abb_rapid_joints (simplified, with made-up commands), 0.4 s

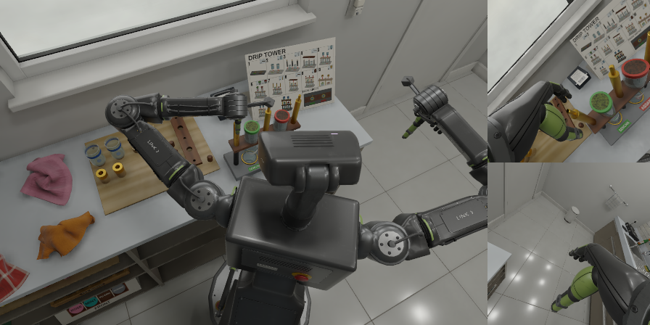R joints 112 61 -97 106 -113 104 -88, 489 -372 1135, 0 1 -100, 58 -82 -1, 96, tips 15 -12 123, 21 106 124, 4 106 125, -13 107 122, -28 104 102. L joints 112 60 -94 136 71 -98 98, 400 233 1104, 2 -2 -100, -91 -42 -1, 68, tips 15 -4 125, 24 -88 126, 7 -86 126, -10 -41 60, -22 -40 54. Torso joints 457. Base. Camera -262 68 1941, 51 10 -85, 23 -97 3
T_ROB_R: MoveAbsJ [112.5,61.2,-96.6,105.9,-113.2,103.7,-87.7], v10, fine, tool0;
T_ROB_R: g_MoveTo 96.0;
T_ROB_R: Set_thumb [15.0,-12.0,123.1];
T_ROB_R: Set_index [21.1,105.6,124.2];
T_ROB_R: Set_middle [4.0,106.3,125.3];
T_ROB_R: Set_ring [-12.5,106.7,121.6];
T_ROB_R: Set_little [-28.1,104.4,102.2];
T_ROB_L: MoveAbsJ [111.6,60.4,-93.8,136.2,70.6,-97.5,98.0], v10, fine, tool0;
T_ROB_L: g_MoveTo 67.9;
T_ROB_L: Set_thumb [14.9,-3.9,125.1];
T_ROB_L: Set_index [23.8,-87.6,126.1];
T_ROB_L: Set_middle [6.6,-86.0,126.0];
T_ROB_L: Set_ring [-9.9,-41.3,59.9];
T_ROB_L: Set_little [-22.0,-40.5,54.2];
Set_torso [457.0];
Set_base [0.0,0.0,0.0];

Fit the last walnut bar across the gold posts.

T_ROB_R: MoveAbsJ [112.5,61.1,-96.6,105.8,-113.2,103.7,-87.8], v10, fine, tool0;
T_ROB_L: MoveAbsJ [116.3,60.0,-92.0,128.0,75.6,-104.4,97.5], v150, fine, tool0;
T_ROB_L: g_MoveTo 91.8;
T_ROB_L: Set_thumb [14.8,6.9,124.9];
T_ROB_L: Set_index [23.8,-100.6,125.1];
T_ROB_L: Set_middle [6.5,-100.6,125.7];
T_ROB_L: Set_ring [-9.9,-41.0,64.1];
T_ROB_L: Set_little [-21.5,-39.7,58.3];
Set_base [0.0,-0.2,0.0];
